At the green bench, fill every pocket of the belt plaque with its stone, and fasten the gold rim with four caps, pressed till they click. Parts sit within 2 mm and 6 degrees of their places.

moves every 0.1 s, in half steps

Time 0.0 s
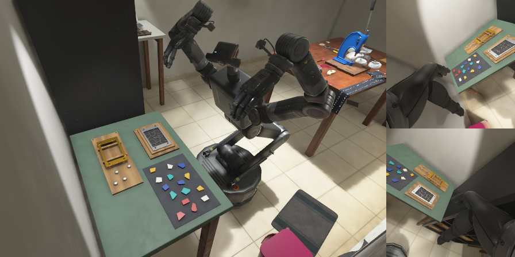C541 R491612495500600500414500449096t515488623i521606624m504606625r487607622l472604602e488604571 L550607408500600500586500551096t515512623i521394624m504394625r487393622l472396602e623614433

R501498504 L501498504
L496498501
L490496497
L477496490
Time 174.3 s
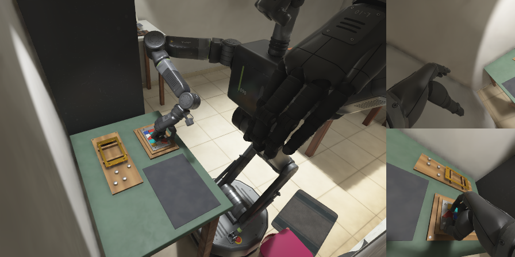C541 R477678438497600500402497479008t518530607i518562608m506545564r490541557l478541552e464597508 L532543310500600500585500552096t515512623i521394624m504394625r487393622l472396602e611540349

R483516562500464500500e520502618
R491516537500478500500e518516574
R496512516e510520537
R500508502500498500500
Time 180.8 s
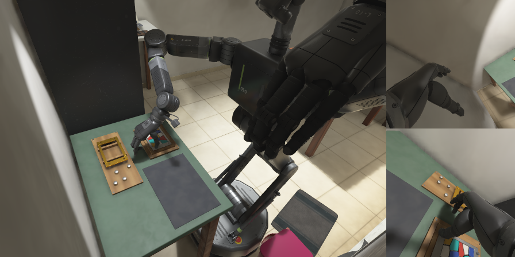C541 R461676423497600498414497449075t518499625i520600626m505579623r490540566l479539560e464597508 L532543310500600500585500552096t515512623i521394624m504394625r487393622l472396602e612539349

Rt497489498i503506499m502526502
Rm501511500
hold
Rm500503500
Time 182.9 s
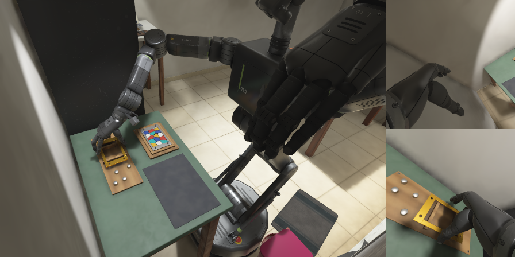C541 R424676424499600499413499450096t515490624i523604625m506604626r490540566l479539560e464596508 L532543310500600500585500552096t515512623i521394624m504394625r487393622l472396602e612539349

R498508501
R500514502500498500500
R501518502
R501516502
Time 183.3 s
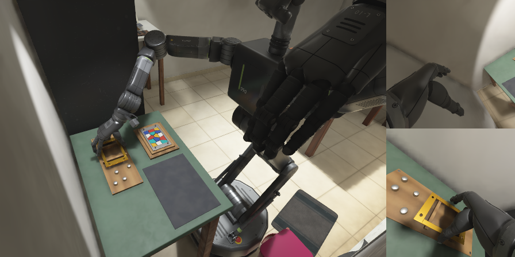C541 R424679424499600499414499449096t515490624i523604625m506604626r490540566l479539560e464598507 L532543310500600500585500552096t515512623i521394624m504394625r487393622l472396602e612539349

R501512502
R501506502
R501502502
hold
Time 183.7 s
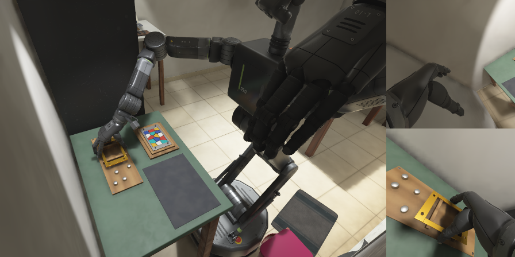C541 R424681424499600499414499449096t515490624i523604625m506604626r490540566l479539560e464599507 L532543310500600500585500552096t515512623i521394624m504394625r487393622l472396602e612539349

hold
Rt500506501i501495501m500496500
hold
Ri500496500m500496500
Ri500497499m500496499
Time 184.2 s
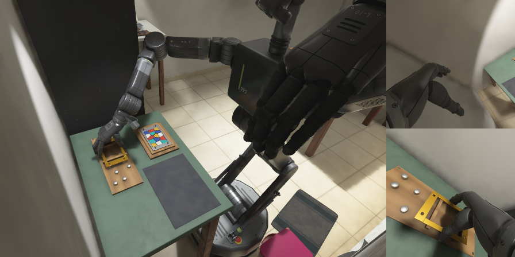C541 R424681424499600499414499449090t515495624i524599626m506600626r490540566l479539560e464599507 L532543310500600500585500552096t515512623i521394624m504394625r487393622l472396602e612539349

Rt500497500i500501500m500496500
Ri500501500m501500500
Rt500505502i500497501m500498501r500500499l500500499
Rt500513503i499492501m500495500r500500497l500500497
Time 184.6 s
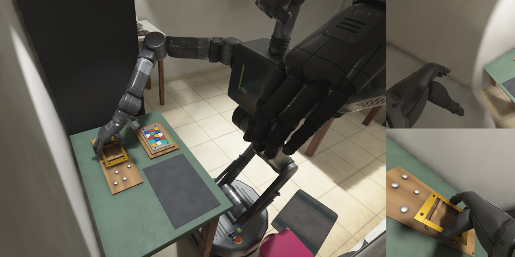C541 R424681424499600499414499449090t515493625i524599626m506598626r490540566l479539560e464599507 L532543310500600500585500552096t515512623i521394624m504394625r487393622l472396602e612539349

Rt500518503i499490501m500492500
Rm500492500r500500497
Ri500492501m500492500r500500497l501501498
Rl501501498
Rr500500497l501501498
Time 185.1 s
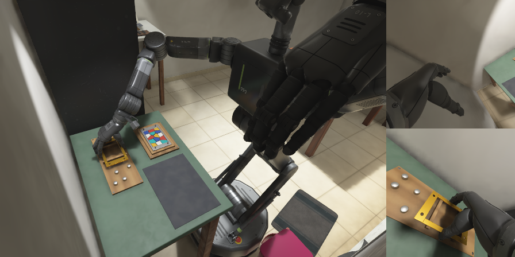C541 R424681424499600499414499449086t515496625i524597626m506597625r490540561l479540555e464599507 L532543310500600500585500552096t515512623i521394624m504394625r487393622l472396602e612539349

Rr500501497l500500498
hold
Rr500501497l500500498
R500492502
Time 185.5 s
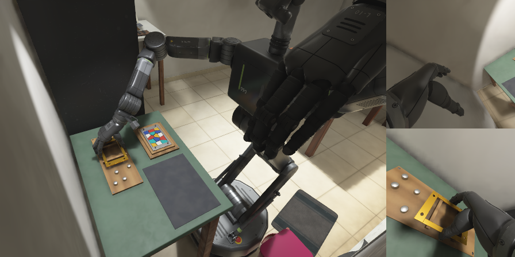C541 R424681424499600499414499449086t515496625i524597626m506597625r490541558l479540554e464599507 L532543310500600500585500552096t515512623i521394624m504394625r487393622l472396602e612539349

R501484502e500486500
R511474507r500501499l500501498
R523468514
R545472529
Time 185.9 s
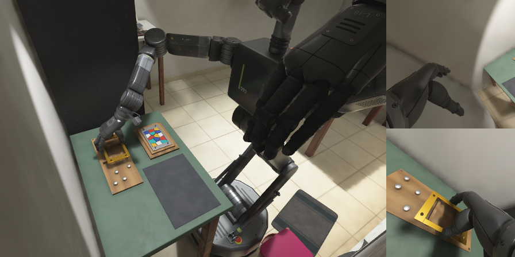C541 R426677425499600499414499449085t515496625i524597626m506597625r490542557l478541551e464596509 L532544310500600500585500552096t515512623i521394624m504394625r487393622l472396602e612538349

R567478540r499501499
R580488552
R588494556
R592498556
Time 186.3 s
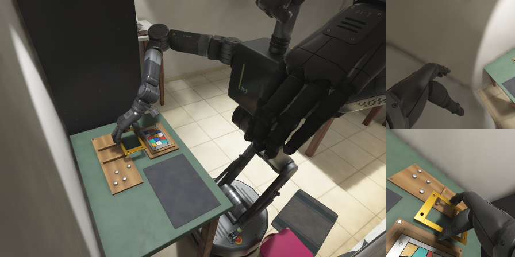C541 R443674436498600499414498449085t515496625i524597626m506597625r490543556l478541551e467595521 L532543310500600500585500552096t515512623i521394624m504394625r487393622l472396602e612538349

R590500554e515498551
R590502554e516500547
R585504551
R572508544
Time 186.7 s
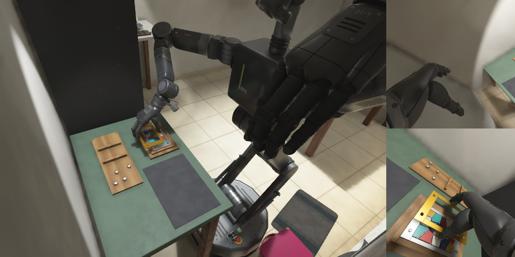C541 R461675447498600499414498449085t515496625i524597626m506597625r490543556l478541551e470596532 L532543310500600500585500552096t515512623i521394624m504394625r487393622l472396602e612539349

R552510531
R531510518
R513508507
hold
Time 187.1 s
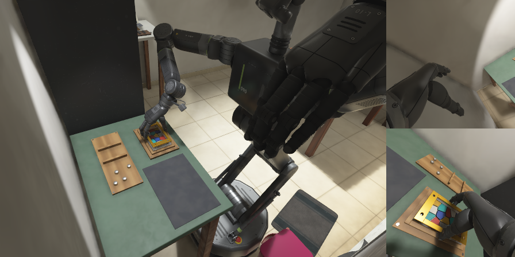C541 R467677450499600499414498449085t515496625i524597626m506597625r490543556l478541551e471598535 L533543311500600500585500552096t515512623i521394624m504394625r487393622l472396602e612539349

hold
hold
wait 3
R500500500
hold
